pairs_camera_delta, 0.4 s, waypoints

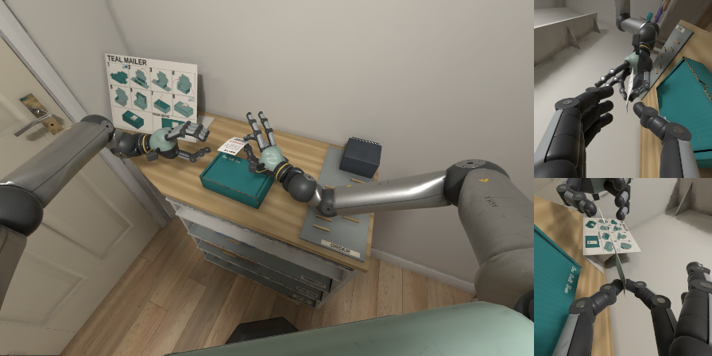R -62 -113 667, -67 -60 44, 30 -76 -58, 0, tips 0 -8 145, 23 91 138, 0 6 147, -23 91 138. L -186 -104 625, 100 -3 0, 2 81 59, 28, tips 0 24 145, 23 -22 146, 0 -22 146, -23 -21 146. Base. Head -8 50. Camera 609, 0 -64 -77

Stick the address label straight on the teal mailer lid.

R: position x=+2 y=+0 z=+0 thumb thumb_x=+0 thumb_y=+4 thumb_z=-1 index index_x=+0 index_y=+0 index_z=+0 middle middle_x=+0 middle_y=-7 middle_z=-2 ring ring_x=+0 ring_y=+0 ring_z=+0 | L: position x=+1 y=-1 z=-1 rotation rx=+0.0 ry=-0.1 rz=+0.0 grip=+1 thumb thumb_x=+0 thumb_y=+0 thumb_z=+0 index index_x=+0 index_y=+0 index_z=+0 middle middle_x=+0 middle_y=+0 middle_z=+0 ring ring_x=+0 ring_y=+0 ring_z=+0 | base forward=+0 left=+0 turn_left=+0.0 | head pan=+0.1 tilt=+0.0
